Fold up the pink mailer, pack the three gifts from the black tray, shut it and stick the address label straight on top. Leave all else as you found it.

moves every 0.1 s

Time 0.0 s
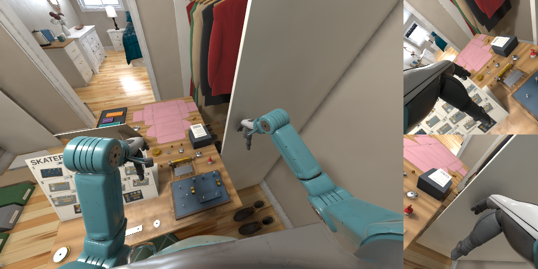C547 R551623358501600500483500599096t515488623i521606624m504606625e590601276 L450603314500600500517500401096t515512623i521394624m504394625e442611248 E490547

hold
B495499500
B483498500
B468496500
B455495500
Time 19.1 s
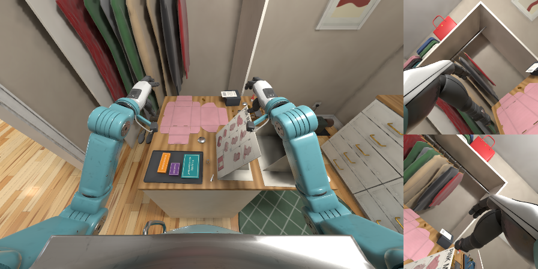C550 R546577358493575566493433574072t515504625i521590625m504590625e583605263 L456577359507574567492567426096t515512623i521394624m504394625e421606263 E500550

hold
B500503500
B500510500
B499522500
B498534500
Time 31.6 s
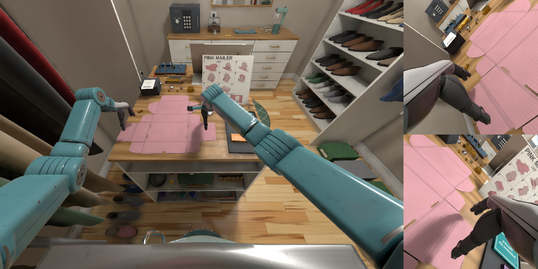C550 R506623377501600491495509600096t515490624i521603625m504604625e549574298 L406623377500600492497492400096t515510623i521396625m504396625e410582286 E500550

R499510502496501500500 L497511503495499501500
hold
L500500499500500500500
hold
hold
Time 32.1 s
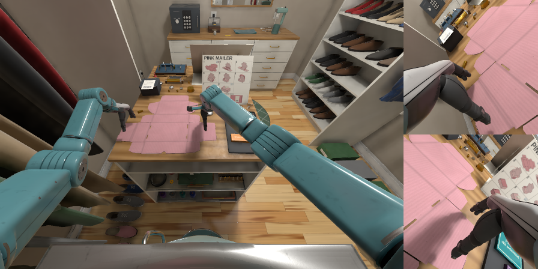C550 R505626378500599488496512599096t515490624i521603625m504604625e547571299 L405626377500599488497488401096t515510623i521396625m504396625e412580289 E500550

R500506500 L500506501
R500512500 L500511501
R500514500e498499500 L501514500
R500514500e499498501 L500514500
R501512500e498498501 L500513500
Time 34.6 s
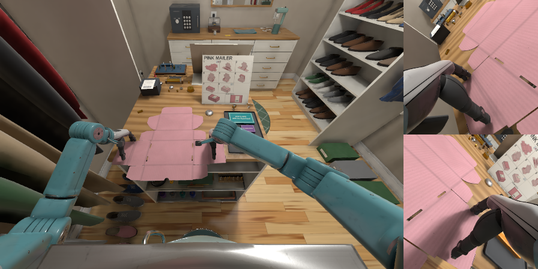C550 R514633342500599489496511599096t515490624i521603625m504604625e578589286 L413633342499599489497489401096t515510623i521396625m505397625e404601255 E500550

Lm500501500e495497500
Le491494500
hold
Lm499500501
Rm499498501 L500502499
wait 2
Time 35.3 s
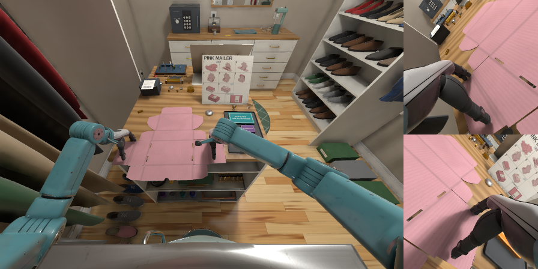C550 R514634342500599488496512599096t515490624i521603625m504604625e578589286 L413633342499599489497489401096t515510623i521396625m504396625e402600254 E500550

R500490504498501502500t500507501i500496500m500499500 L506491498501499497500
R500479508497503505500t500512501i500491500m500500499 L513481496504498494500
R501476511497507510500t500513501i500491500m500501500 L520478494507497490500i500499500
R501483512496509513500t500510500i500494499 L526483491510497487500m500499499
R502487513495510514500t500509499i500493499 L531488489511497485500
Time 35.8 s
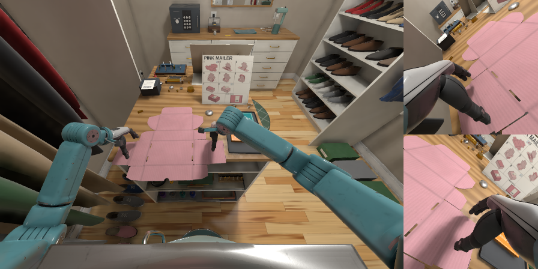C550 R514625346486598484503516599080t515503625i521592626m504604625e579587287 L422626339513599499500499400096t515510623i521395625m504396626e404603249 E500550

R501489514495510515500t500509500i500490500 L535491488511496485500i500501500
R501490516495510515500t500509500i500490500 L538493487512496486500
R501492517495510514500t500504500i500495500m500501500 L540495486512496486500
R501493518495510514500t500503500i500496500 L541498486512496485500
R500494518495510515500t500502500i500496500 L542501486511496485500
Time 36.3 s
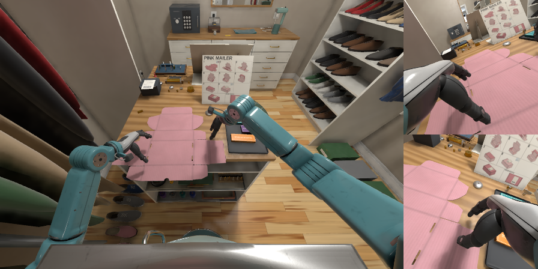C550 R513620354458588480515529595065t515513625i521582626m504605626e578587287 L443622333538590522510519402096t515510623i521396625m504395625e417611233 E500550

R500495518495510515500t500498500i500499500 L540504486511496485500e525505464
R500496518495510514500t500508499i500494499m500496500 L538506487512496485500e513500464
R500497519495510514500t500499500i500499500m500499500 L534508488512496486500e506497467
R499498519496510514500t500501500m500494500 L530510489512496485500e504495472
R500499518496511514500m500490500 L524512491512497485500
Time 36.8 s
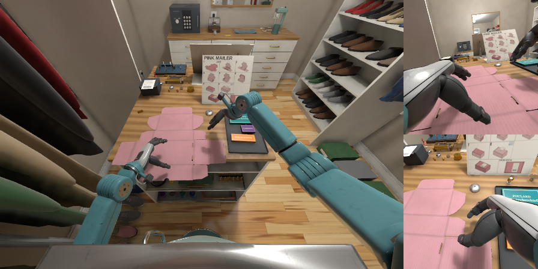C550 R512617363434573482522541588059t515516624i521577625m504603626e575587288 L462624328556572541523534409096t515510623i521396625m504395625e425611215 E500550

R499500517495511514500m500489500 L517514493512497486500
R499501517495510515500m500489500 L509515496509497489500
R499501517495510515500m500489500 L504514498506498493500
R499503515495510514500m500488500 L501512499
R498503514495510514500t500504499i500496499m500499499 L499512499501500499500
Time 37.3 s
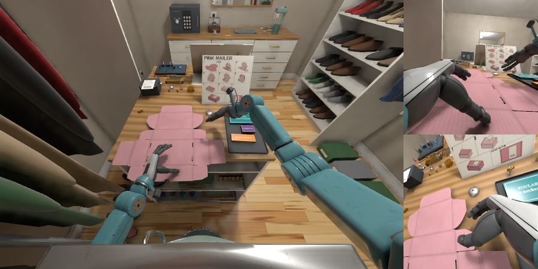C550 R511617374413549491524557578051t515515625i521578626m504584626e570587289 L468631326566553554535542416096t516510624i521396625m504395625e425610211 E500550

R498504512495510514500t501520497i500488498m500497499 L499512500
R498505511496511514500t500499500i500501500m500496500 L500511500
R498505509496511514500 L500507500t498501499
R496505507495510514500t499489501 L500503500
R486505506497506509500
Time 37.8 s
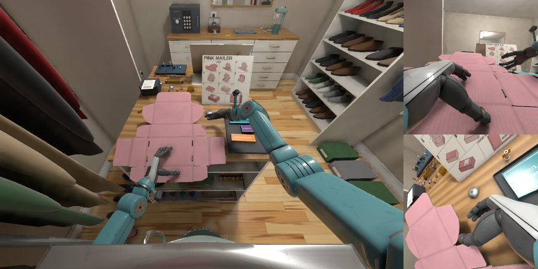C550 R509618379404527504522568569045t515518624i521577625m504579625e566589288 L468635326566552554535542417096t516510624i521396625m504395625e424610212 E500550

R475504505 Lt497501499
R468502505
R466502505
R468501505e482486510
R474501504e487486510 Lt498499500
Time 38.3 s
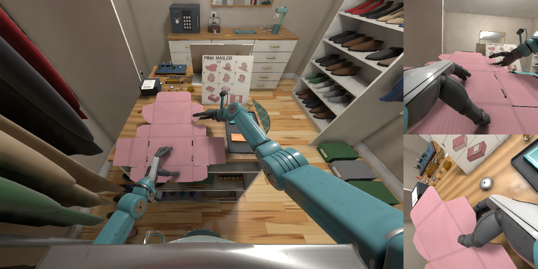C550 R493619382403521507520571568048t515515624i521578626m504579625e555584292 L468635326566552554535542417096t515511623i521396625m504395625e424610212 E500550

R486500503e493491506 Lt498497500
hold
R500500500 Lt499496501
Lt499496501
hold
L500500501500500500500
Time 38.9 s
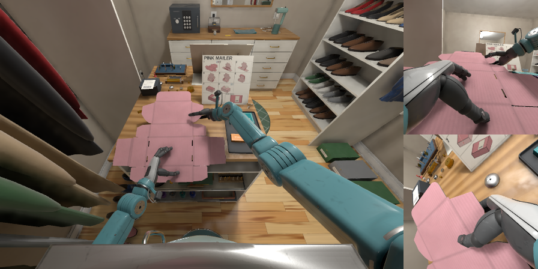C550 R490619383403522507521571568048t515515624i521578626m504579625e554582293 L468635326566552554535542416096t515508623i521396625m504395625e424610212 E500550

L500500501499500499500
L500500502493500497500
L499500502486500494500
L499500502482500493500
L498500502482500492500t500501500m500501501e507503507
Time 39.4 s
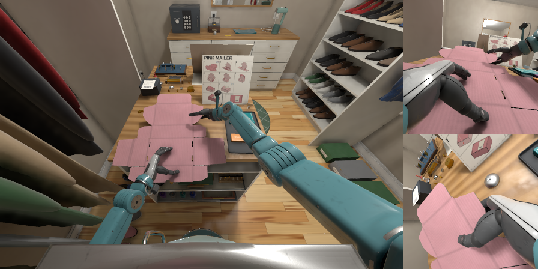C550 R490619383403522507521571568048t515515624i521578625m504579625e553582293 L468635326569555547537528411096t515506623i521396625m505394625e426611213 E500550

L498500502482500492500t500504500m499502501e496502511
R499498500501500499500 L498502502482500493500t501504500m497503501e492502514
R499491495507498497500 L499504501487500496500t501503500m497503501
R500484488514496495500 Lm496504501
R500482482517494495500i501498500 Lm493504501
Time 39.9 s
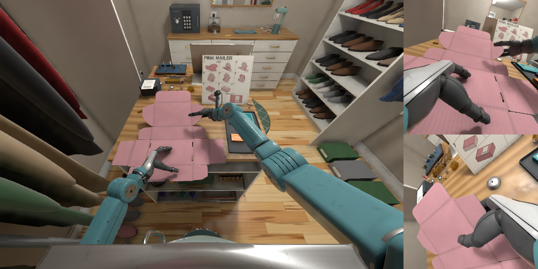C550 R490616380403525507522563575049t515515624i521580626m504579625e557587290 L467633326575557533539502408096t515510623i521396625m509394625e425612217 E500550

R500484481518493495500
R500486481518493495500 Lm492505502
R500488480517494495500i500497499 Lm493505502
R500490479517494496500i500496499 Lm493506502
R500491478518493496500 Lm493506501
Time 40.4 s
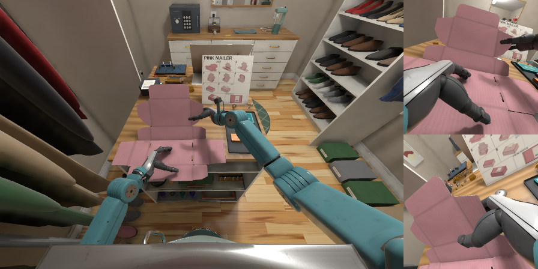C550 R490610371405532505517537591049t515515624i522579625m504579625e567596281 L467633326575557533539502408096t515511623i521396625m507394625e425612217 E500550

R500493478518493496500 Lm492506501
R500494478518494497500 Lm492506501
R501496477516494498500
R501497474514494497500i499498501
R500496469508496496500
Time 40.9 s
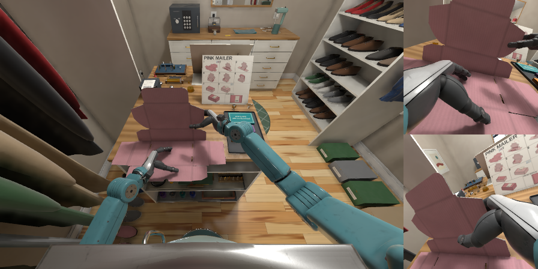C550 R491607357407536506507503600049t515515624i522579625m504579625e575601272 L467633327575557533538502408096t515511623i521396625m504396626e425612217 E500550

R499497464502498494500 Lm494505500
R499500463500499491500i500497500
R499503463499500488500
R499508464499500487500
R499512465499500488500i500501500m500497499 Lm494503500
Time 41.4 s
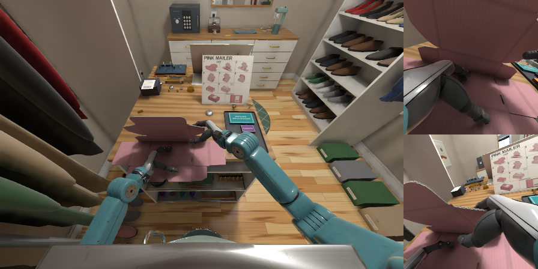C550 R491608338415552505506500600048t515515624i521576626m504581626e577608259 L468633327575557533538502408096t515511623i521396625m504397625e425612217 E500550

R499517468499499488500e503505484
R499517475499499490500i500502500m500496499e503503488
R500504496499500498500
R500490517500500507500 Lm495503501
R501483534500500512500m500497499
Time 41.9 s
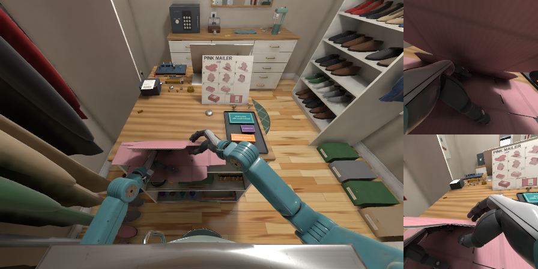C550 R491611331419559505506500600048t515515624i521578626m504578625e577609256 L468633327576557533538502408096t515511623i521396625m504396625e425612218 E500550

R501484543500499515500m500498500 Lm495503501
R500490549501499516500m500499500 Lm495502501
R501497550501501515500
R500502544498503510500m500501500
R499504536494504505500
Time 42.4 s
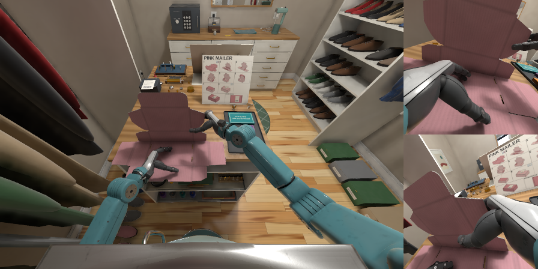C550 R491606355407537505506502600047t515515624i521578626m504576625e576602270 L467633327575557533538502408096t515511623i521396625m504397626e425612217 E500550

R498505528489504503500m500502500
R498504523486505503500 Lm495501500
R499505521484506503500
R499506521483506503500
R498507520484506503500
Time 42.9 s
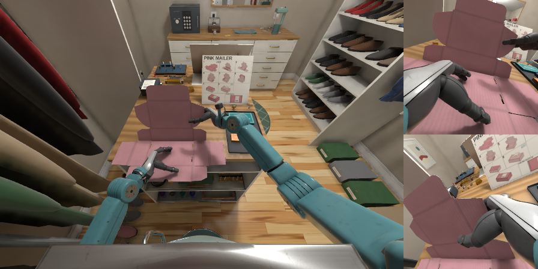C550 R490609368405532504514528595048t515515624i521578626m504578625e568597279 L468633327575557533538502408096t515511623i521396625m504396625e425612217 E500550

R499508520484506503500 Lm495501500
R499510520484506504500
R499510518485506504500 L500506499
R499507510491504502500
hold
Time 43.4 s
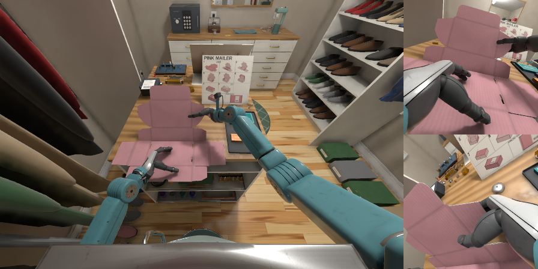C550 R490613376404527505519552583048t515515624i521578626m504578625e561591286 L468633326575557533538502408096t515511623i521396625m504396625e425612217 E500550

R500501501 Lm495500501
hold
hold
hold
Lm496500500
hold
R500501501
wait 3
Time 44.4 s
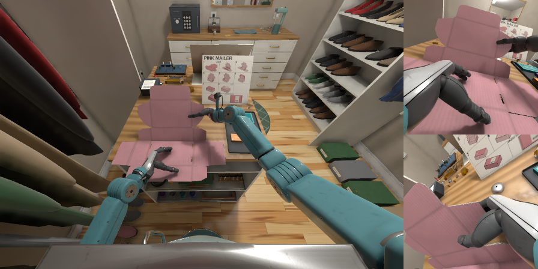C550 R490613377404528506520552583048t515515624i521578626m504578625e561591286 L468633326575557533538502408096t515511623i521396625m504396625e425612217 E500550

R507506499505496495500
R514513496511493491500 Lm495500500
R517518491513491489500
R516521485513491489500e522509489
R514523480513491489500
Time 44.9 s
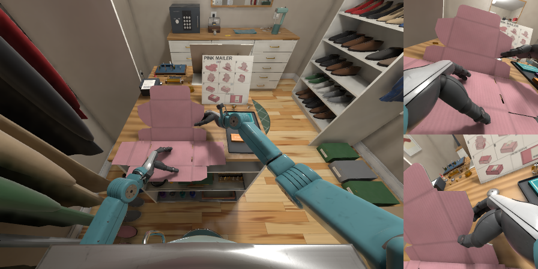C550 R497622371410543500515531594048t515515624i521578626m504578625e568594283 L468633326575557533538502408096t515511623i521396625m504396625e425612217 E500550

R513523478513491489500
R511521477513491489500
R509520477513491489500
R506516479514491489500
R504509480512492489500
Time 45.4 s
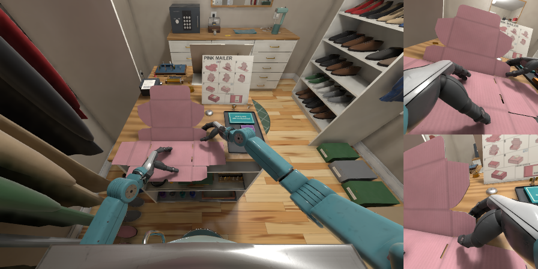C550 R502632359421561500503504600048t515515624i521578626m504578625e577599274 L468633326575557533538502408096t515511623i521396625m504396625e425612217 E500550

R503498480507495489500 Lm494500501
R502487480502498489500
R497482479500499487500
R491482480500499484500
R483484481500500483500
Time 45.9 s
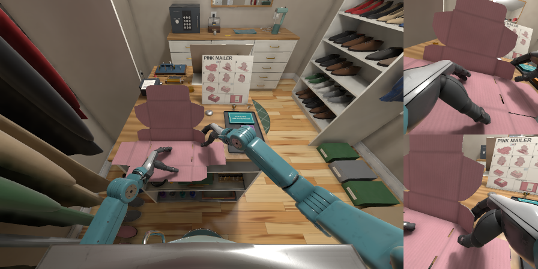C550 R501626348439579500500500600049t515515624i521579626m504578625e580601270 L467633326575557533539502408096t515511623i521396625m504396626e425612217 E500550

R478486483500500483500
R473491486500500483500i501499499
R470496490500500483500i501498499
R467502494499499486500
R465507500499499490500 Lm495499499
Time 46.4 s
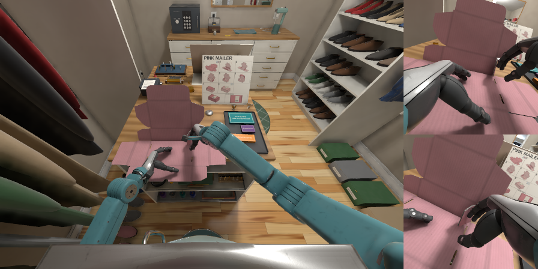C550 R488624343463593500500500600048t515515624i521578625m504578625e565600277 L468633326575557533539502408096t515511623i521396625m504396626e425612217 E500550

R469513506
R476514508500499498500e479494507
R486503497500494497500e493494507
R494488484499488495500i500501501
R499481476498485493500
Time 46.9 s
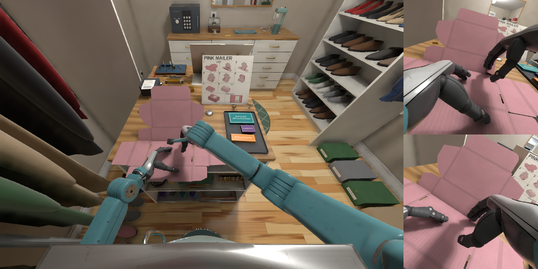C550 R479624339471596495489502599048t515515624i521578625m504578625e557597281 L468633326575557533538502408096t515511623i521396625m504395625e425612217 E500550

R499480475499484493500t500503500i500498500m500498500 L500505498498500501500t500494501i500506501m497504501
R497486484500483494500t500504500m500499500 L500498493501500506500t500488501i500511501m499510501
R496493493501481495500t501515498i499491499m500496500 L500490486503501512500t500485501i500514501m500513501e500497486
R496497498501481496500t500501500i500498500m500499500 L501483483506501515500t500488500i500512500m501512500e496495484
R496500500502481497500t500505499i500497500m500498500 L501482482507501515500t500489500i500511500m501512500
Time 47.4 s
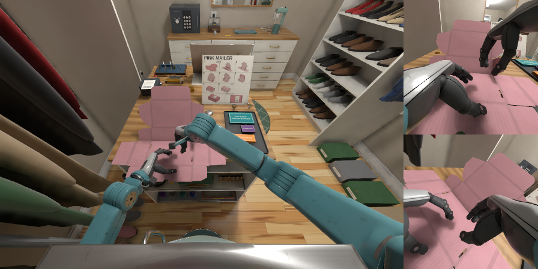C550 R478619333484598489457503590036t515523624i521572625m504576625e560593285 L467629320564567536536515408070t516495625i521412626m504408625e425610212 E500550

R495501501502481497500t500495501i500502501 L500483482507502515500t500487500i500511500m500512500
R495503502502481496500 L498484482507502515500t500487500i500511500m500512500
R494504503502482496500 L493489482507502515500t500496500i500505500m500512500
R494505503502482497500 L489496481507502516500t500498500i500505500m500505500
R494506503502481497500 L486501482508502516500t500498500m500505500
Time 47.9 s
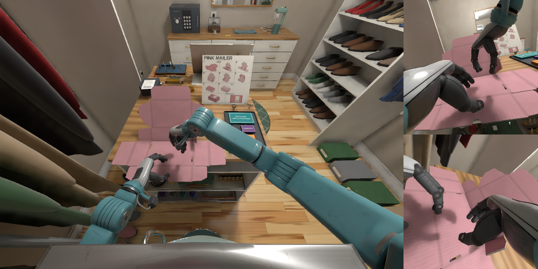C550 R476621334493599489432503573040t515520624i521574626m504575625e559588289 L464624312547577543527534410046t516484625i521423626m504424626e425606201 E500550

R494507504502481497500 L485505484508502515500t500493499i500506499m500501499
R494509504502482497500 L485507485507502515500t500499500i500501500m500502500
R494510504502482496500 L484508485507502515500t500496499i500503499m500502499
R494511504503481496500 L484509486507502516500t500501500i500498500m500501500
R494512503503481497500 L485512487507501516500i500499500
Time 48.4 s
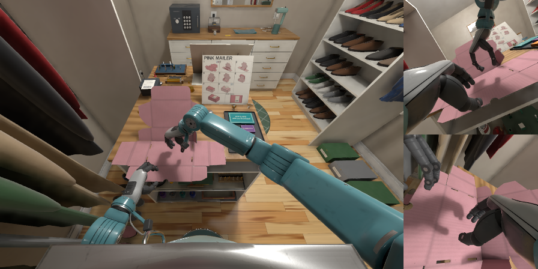C550 R473627337504600493409507542040t515520624i521574626m504575625e554583293 L454628303523581554509553416038t516479624i521427625m504426625e423599189 E500550

R494513503502481497500e489486508 L489516492507501515500
R495514502502482497500e489481511 L492519497507502515500m500499500
R495517503502486497500e488485507 L495520505506502513500
R495519502501491498500e487491503 L496520513505501510500
R497512501501495499500 L497513519503500506500
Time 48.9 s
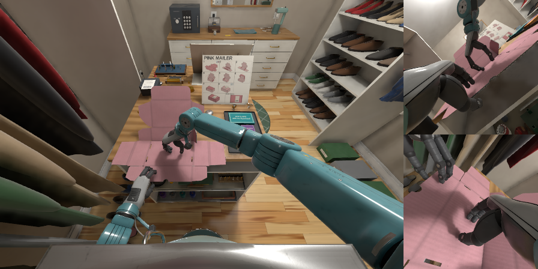C550 R470634338510600498402510518039t515520624i521572625m504575625e547576297 L449637306506578562494563422040t515480624i521426625m504425625e431599187 E500550

R500505500i500502500 L499506521
L500502514
Ri500504500
Ri500505501
Rm500500501
Ri501506501m500499501 L500498500
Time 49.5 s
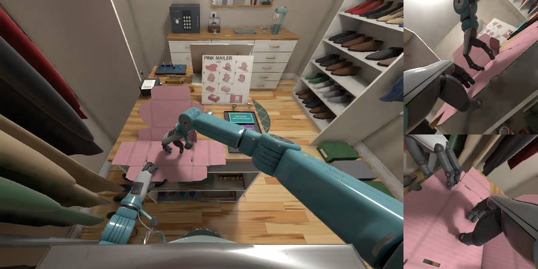C550 R470634338510600499402510517039t515519625i521572625m504575625e547575297 L449638310505578563493563423040t515480624i521426625m504425625e431603192 E500550

L499488501498501499500
Ri501507501 L498477502497501498500
L498472508495500496500
L498473513493500494500t499499500
Ri500507501 L498475519492500493500t499497500
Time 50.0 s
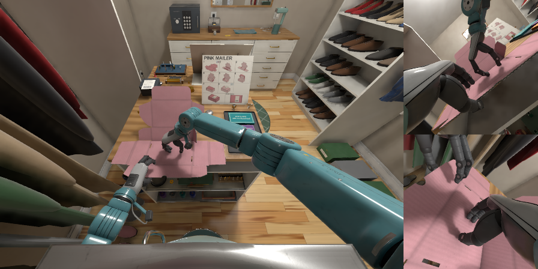C550 R470634339509600499402509517039t515519625i521573625m504574626e547575297 L449628313510582557496557418045t515485624i521426625m504425625e419603197 E500550

L497478523492500492500t499494500
L498482527492498494500t500493500e480509543
L499487530492496497500t501491499e493511545
L499493531492495499500t502489499
L499500531492495499500t503488499
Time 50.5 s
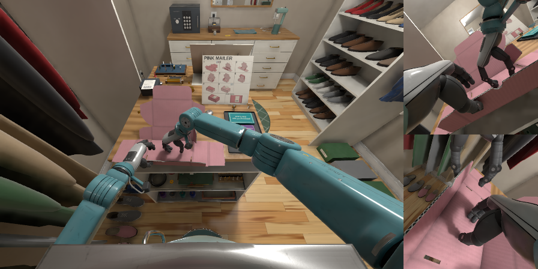C550 R470634339509600499402509517041t515519625i520576625m504574626e547575297 L448621324515588546504545411046t513486625i521426625m504425625e412608219 E500550

L499507530494495499500t503489499
Ri502503501 L499509525495496500500t503490499
Ri502502501 L500502506
L499494485t502492499
Ri501502500 L498495469498499499500
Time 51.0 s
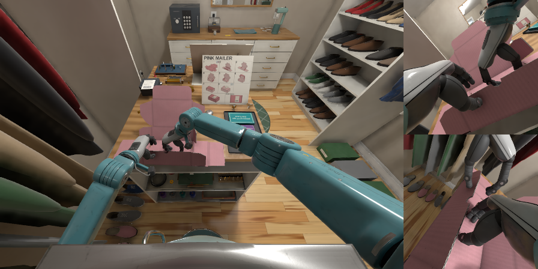C550 R470634339509600499402509517040t515519625i521576626m504574626e547575297 L448622331513592538509537408037t515478624i521426625m504425625e415610227 E500550

L494501464495498499500
Ri501502500 L482509469491496499500t501498500
L469516477486494499500
Ri501501501 L460520487483494499500t499505501
Ri501500501m500501500 L457521495483494499500t499506500
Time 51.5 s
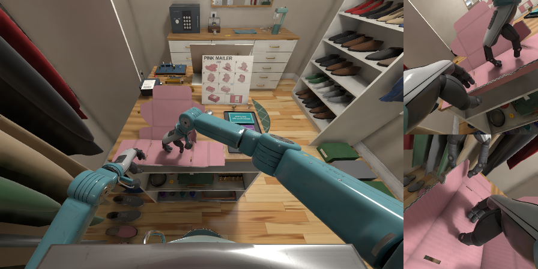C550 R470634339509600499402509517040t515519625i521576625m504574626e547575297 L438626317513596524516522404034t517474624i521426625m504425625e408606217 E500550

L462517504485494499500t499506500
Ri501500500 L471511509487495499500t499503500
L484505507492497500500
L494501503
hold
